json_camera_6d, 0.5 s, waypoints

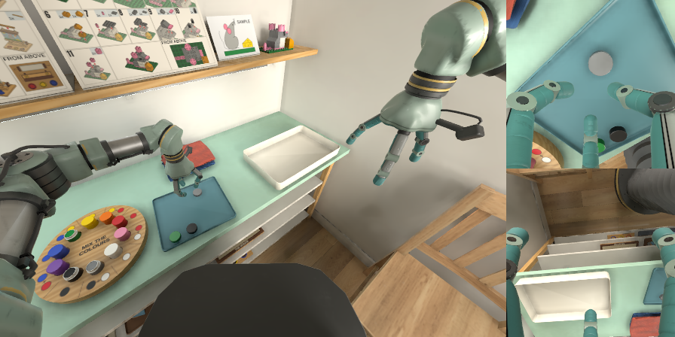R 301 -27 415, 0 72 69, -100 1 -1, 142, tips 0 -82 147, 71 41 147, -71 41 147. L -256 73 684, 0 72 69, 94 -24 25, 44, tips 0 30 147, 26 -15 147, -26 -15 147. Base. Camera 1382, 0 -72 -69
{"right": {"position": [0.301, -0.027, 0.415], "rotation": [0.011, 0.692, -0.722, -1.000, 0.008, -0.008], "gripper": 0.142, "thumb": [0.000, -0.082, 0.147], "index": [0.071, 0.041, 0.147], "middle": [-0.071, 0.041, 0.147]}, "left": {"position": [-0.256, 0.073, 0.684], "rotation": [-0.349, -0.647, 0.678, 0.937, -0.240, 0.253], "gripper": 0.044, "thumb": [0.000, 0.030, 0.147], "index": [0.026, -0.015, 0.147], "middle": [-0.026, -0.015, 0.147]}, "base": [0.000, 0.000, 0.000]}

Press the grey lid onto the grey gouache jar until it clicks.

{"right": {"position": [0.302, -0.027, 0.415], "rotation": [0.011, 0.693, -0.721, -1.000, 0.006, -0.009], "gripper": 0.142, "thumb": [0.000, -0.082, 0.147], "index": [0.071, 0.041, 0.147], "middle": [-0.071, 0.041, 0.147]}, "left": {"position": [-0.237, 0.066, 0.713], "rotation": [-0.299, -0.664, 0.685, 0.954, -0.207, 0.216], "gripper": 0.045, "thumb": [0.000, 0.030, 0.147], "index": [0.027, -0.015, 0.147], "middle": [-0.026, -0.015, 0.147]}, "base": [0.000, 0.000, 0.000]}
